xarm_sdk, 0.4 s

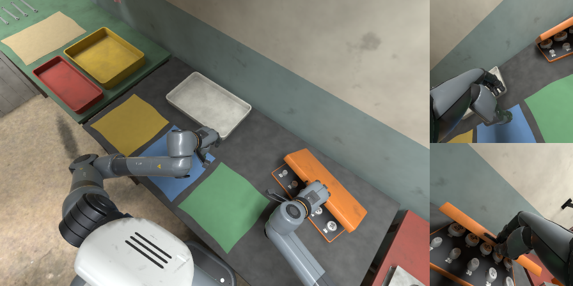R 539 -221 146, 41 -17 -90, 82 -36 45, 1, tips 17 36 124, 24 53 125, 6 54 124, -14 43 56. L 465 161 185, 1 0 -100, -100 6 -1, 49, tips 17 -14 124, 26 -79 125, 6 -79 125, -13 -40 67. Base. Camera 133 -75 977, 40 26 -88, 54 -84 0
right.set_servo_cartesian([539.4, -221.2, 145.7, 153.5, -0.4, 66.5])
right.set_gripper_position(7)
right.move_thumb(17.0, 36.1, 124.0)
right.move_index(23.9, 52.5, 125.5)
right.move_middle(5.6, 54.4, 124.1)
right.move_ring(-13.6, 43.0, 56.2)
left.set_servo_cartesian([464.7, 160.7, 184.9, -179.2, -0.1, -93.5])
left.set_gripper_position(431)
left.move_thumb(16.6, -14.0, 123.7)
left.move_index(26.5, -79.3, 125.1)
left.move_middle(5.6, -79.2, 125.2)
left.move_ring(-13.1, -39.9, 66.5)
base.move(0.0, 0.0, 0.0)

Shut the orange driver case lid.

right.set_servo_cartesian([532.6, -218.3, 138.8, 153.0, -0.4, 66.5])
right.set_gripper_position(0)
right.move_thumb(17.5, 47.8, 120.2)
right.move_index(23.0, 44.6, 122.3)
right.move_middle(5.6, 52.4, 123.1)
right.move_ring(-13.4, 43.1, 56.2)
left.set_servo_cartesian([463.7, 160.5, 185.2, -179.1, -0.1, -93.5])
left.set_gripper_position(430)
left.move_thumb(16.7, -14.7, 123.6)
left.move_index(26.3, -79.5, 125.1)
left.move_middle(5.6, -78.5, 125.2)
left.move_ring(-13.2, -39.9, 66.7)
base.move(0.1, 0.0, 0.0)
